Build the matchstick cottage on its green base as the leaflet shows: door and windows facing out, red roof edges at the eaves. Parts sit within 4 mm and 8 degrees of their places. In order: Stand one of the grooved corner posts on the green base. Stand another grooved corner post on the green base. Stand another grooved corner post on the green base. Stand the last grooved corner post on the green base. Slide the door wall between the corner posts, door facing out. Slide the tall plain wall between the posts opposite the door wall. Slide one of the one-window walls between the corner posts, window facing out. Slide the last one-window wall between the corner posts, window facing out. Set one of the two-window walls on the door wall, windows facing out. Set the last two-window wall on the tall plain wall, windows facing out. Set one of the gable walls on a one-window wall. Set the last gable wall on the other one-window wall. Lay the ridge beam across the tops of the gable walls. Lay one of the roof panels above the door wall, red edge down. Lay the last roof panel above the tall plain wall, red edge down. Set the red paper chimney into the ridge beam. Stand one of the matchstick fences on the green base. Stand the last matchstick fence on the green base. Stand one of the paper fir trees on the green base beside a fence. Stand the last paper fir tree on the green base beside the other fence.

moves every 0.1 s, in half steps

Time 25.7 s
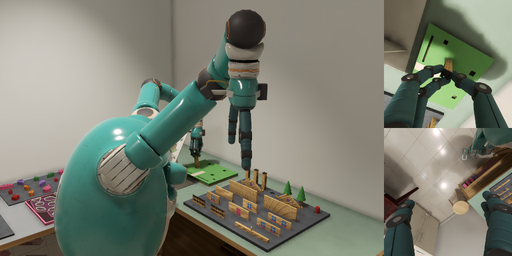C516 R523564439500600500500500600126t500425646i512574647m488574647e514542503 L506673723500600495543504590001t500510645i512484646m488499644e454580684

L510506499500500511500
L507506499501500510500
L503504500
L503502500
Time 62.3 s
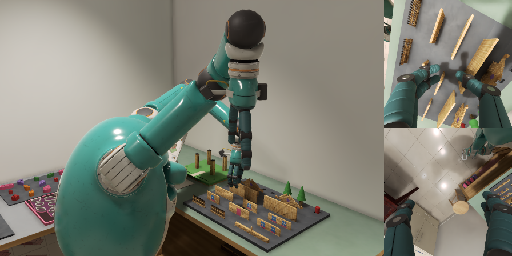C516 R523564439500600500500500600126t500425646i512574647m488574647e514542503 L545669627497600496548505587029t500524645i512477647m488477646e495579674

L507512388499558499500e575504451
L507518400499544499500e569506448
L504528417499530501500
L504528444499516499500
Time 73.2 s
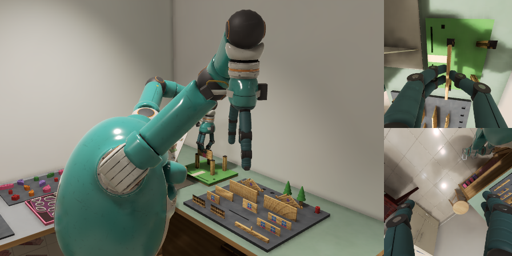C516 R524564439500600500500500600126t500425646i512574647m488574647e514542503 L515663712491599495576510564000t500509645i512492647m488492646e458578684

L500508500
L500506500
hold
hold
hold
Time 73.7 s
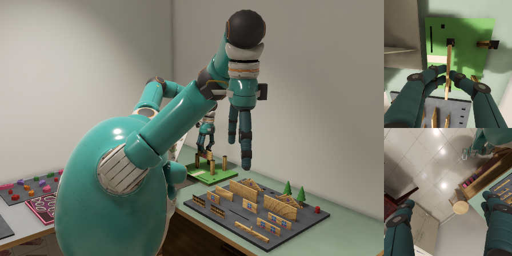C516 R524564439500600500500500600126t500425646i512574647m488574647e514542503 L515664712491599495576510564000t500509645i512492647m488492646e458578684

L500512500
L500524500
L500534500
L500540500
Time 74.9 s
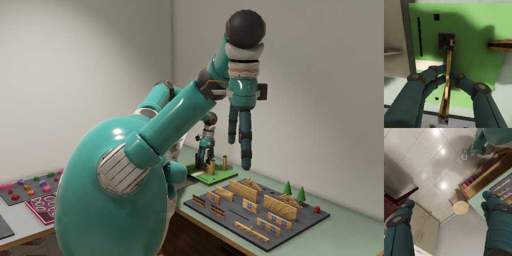C516 R523564439500600500500500600126t500425646i512574647m488574647e514542503 L515682712490599495576511564000t500509645i512492646m488492646e467582684

hold
Lt500495498i500506498m500505499
Lt500499500i500501500m500501500
Lt500502500i500498500m500499500
Lt500503500i500497500m500497500
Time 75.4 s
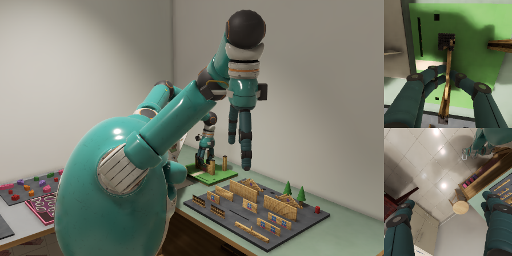C516 R524564439500600500500500600126t500425646i512574647m488574647e514542503 L515682712490599495576511564003t500511645i512490647m488490647e467582684

Lt500504499i500496499m500496499
Lt500508500i500492500m500492500
Lt500511500i500488500m500489500
Lm500490500
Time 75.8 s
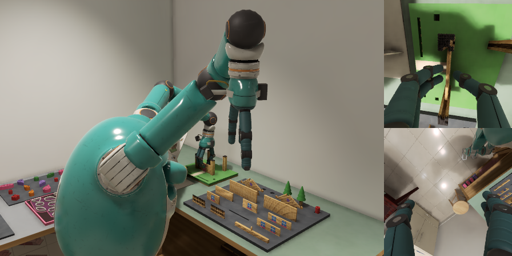C516 R523564439500600500500500600126t500425646i512574647m488574647e514542503 L515682712490599495576511564021t500520645i512481647m488482646e467582684

Lt500506500
Lm500497500
hold
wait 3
L500492500
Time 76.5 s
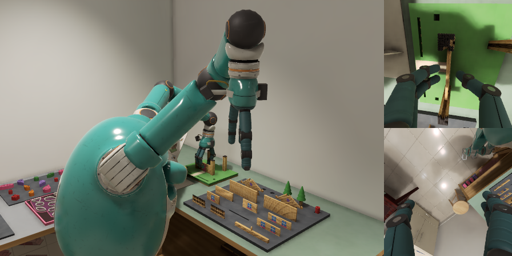C516 R524564439500600500500500600126t500425646i512574647m488574647e514542503 L515682712490599495576511564029t500524645i512477647m488477646e467582684

L501476501
L503454497
L502432490
L494430464
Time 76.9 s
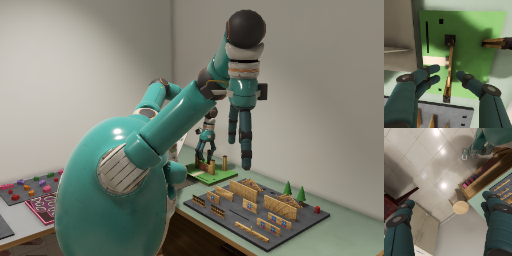C516 R524564439500600500500500600126t500425646i512574647m488574647e514542503 L516670710491599495576510564029t500524645i512477647m488477646e462580684

L483444427500500497500
L483466398
L494490384500500497500e459498498
L513506380
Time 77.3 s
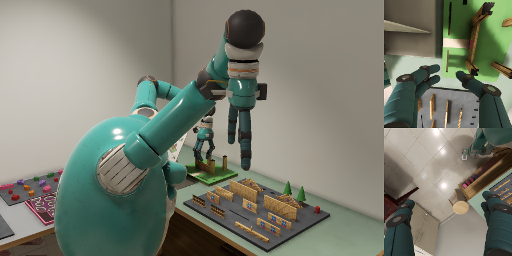C516 R523564439500600500500500600126t500425646i512574647m488574647e514542503 L513665688493600496576508564029t500524645i512477647m488477646e450577683

L530510383500500497500
L541512386
L551514388500500497500
L557516391
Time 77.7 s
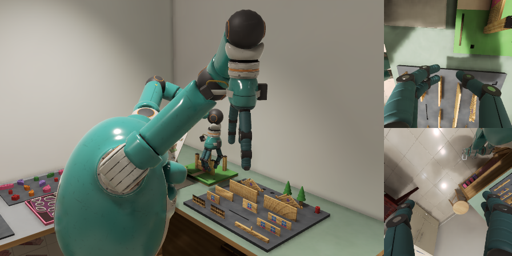C516 R523564439500600500500500600126t500425646i512574647m488574647e514542503 L523667664495600497576506564030t500524645i512477647m488477646e458577684

L557516391500502497500
L552520401e590504484
L545528416
L531532440
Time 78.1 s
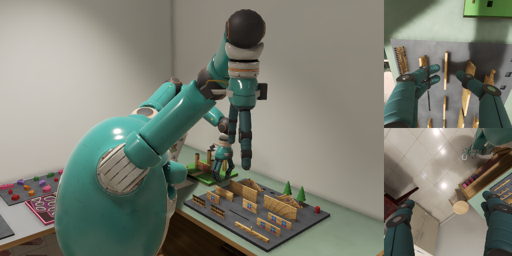C516 R523564439500600500500500600126t500425646i512574647m488574647e514541503 L533672644495600497577505564030t500524645i512477647m488477646e477579681

L515536466
L506526489
L501514499
hold
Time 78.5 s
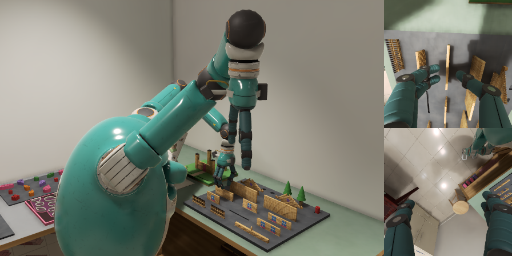C516 R523564439500600500500500600126t500425646i512574647m488574647e514542503 L534677641495600497577506564030t500524645i512477647m488477646e483581679

L500500500
hold
L500508500499500499500t500496500i500505500m500504500
L499522499
L497532500t500496500i500505500m500504500
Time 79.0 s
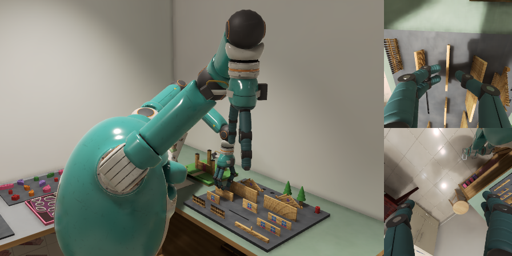C516 R523564439500600500500500600126t500425646i512574647m488574647e514542503 L534679641496600496577506564024t500521645i512480647m488480646e484581679

L499532499t500496500i500505500m500504500
L499524499t500496500i500505500m500504500
L500512500500500497500t500496500i500505500m500504500
L500502500t500496500i500505500m500504500
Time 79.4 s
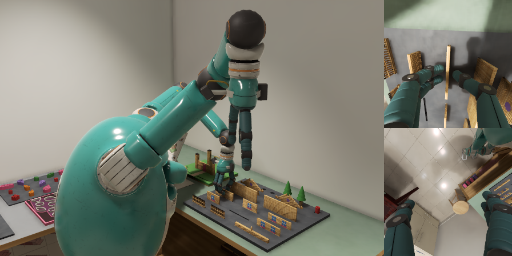C516 R524564439500600500500500600126t500425646i512574647m488574647e514542503 L534684641497600496577505564015t500517645i512485647m488484646e486583679

Lt500496500i500505500m500504500
Lt500496500i500505500m500504500
Lt500496500i500505500m500505500
Lt500496500i500505500m500505500
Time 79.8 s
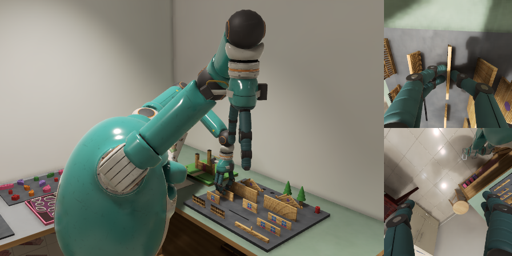C516 R523564439500600500500500600126t500425646i512574647m488574647e514542503 L534684641497600496577505564006t500513645i512490647m488488646e485583679

Lt500496500i500505500m500505500
Lt500501500i500500499m500505500
Lt500499500i500503499m500501500
Lt500494497i500506497m500503498
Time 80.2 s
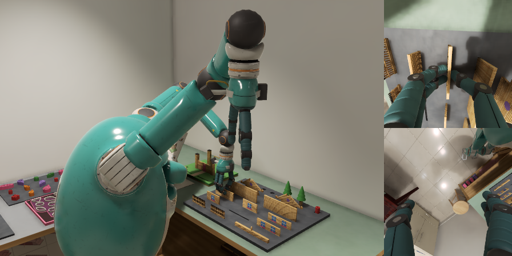C516 R523564439500600500500500600126t500425646i512574647m488574647e514542503 L534684641497600496577505564003t500512646i512492647m488492647e485583679

L500496500t500488495i500509497m500506497
L501486501t500486494i500511496m500508496
L501478501i500511495m500508496
L501476501m500509496
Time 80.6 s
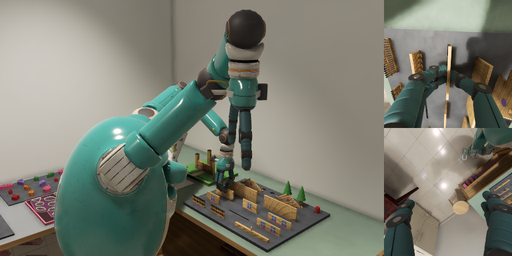C516 R524564439500600500500500600126t500425646i512574647m488574647e514542503 L534682641497600496577505564000t500510645i512493647m488492646e484582679

L500470508
L495460521
L486454544
L478450567
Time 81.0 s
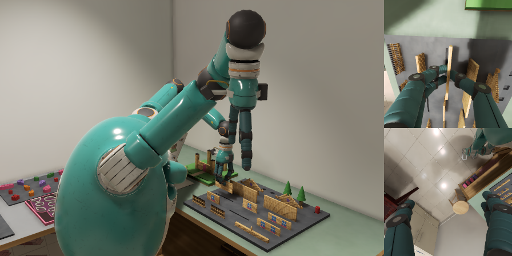C516 R524564439500600500500500600126t500425646i512574647m488574647e514542503 L533674646497600496577505564000t500510645i512493647m488492646e477580681

L470450587501500499500
L465454600503500497500
L466458607
L472460610501498499500
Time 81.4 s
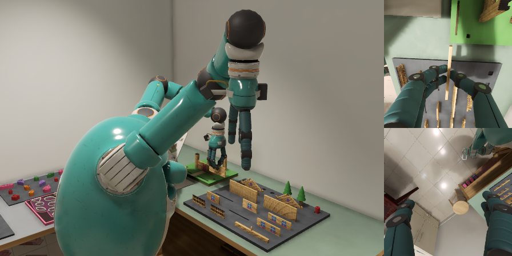C516 R523564439500600500500500600126t500425646i512574647m488574647e514542503 L526664666499600497577503564000t500510645i512493647m488492646e459577683

L482464611503498497500
L487468614e467504501
L499472615503500497500
L511476616503500497500
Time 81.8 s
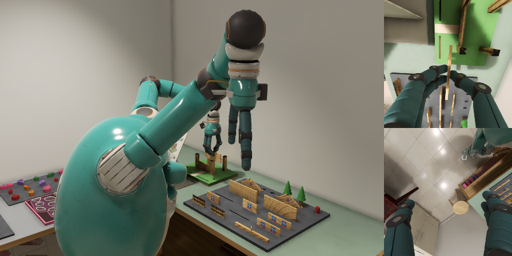C516 R523564439500600500500500600126t500425646i512574647m488574647e514542503 L524656691501600499576500565000t500510645i512493647m488492646e452577683

L518484615504500499500
L525488614504500499500
L527496607503500497500
L525506593503500497500
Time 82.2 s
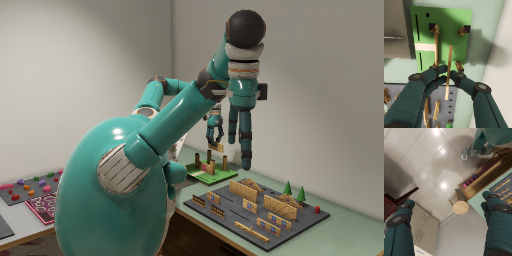C516 R524564439500600500500500600126t500425646i512574647m488574647e514542503 L529654715502600500576498565000t500510645i512493647m488492646e462578683

L518516568
L509526538
L502524517
hold
